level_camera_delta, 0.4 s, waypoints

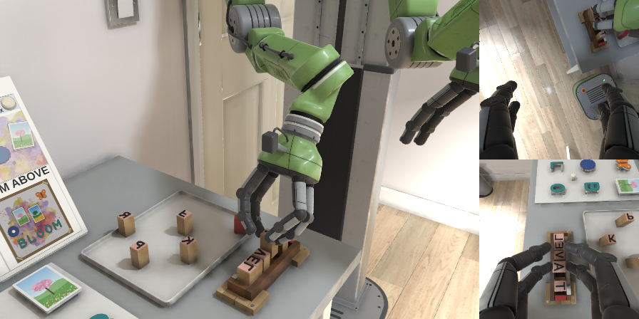R 39 399 548, -34 82 -47, -81 0 59, 17, tips 18 -18 144, 18 14 143, -18 16 145, -18 -17 145. L 307 276 561, -25 96 -16, -53 0 85, 126, tips 18 74 147, 18 -74 147, -18 -74 147, -18 74 147. Camera 485, 0 45 89, 100 0 0

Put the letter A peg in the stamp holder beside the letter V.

R498510498500499500483t500520491i500474487m500466480r500534481 L500500500
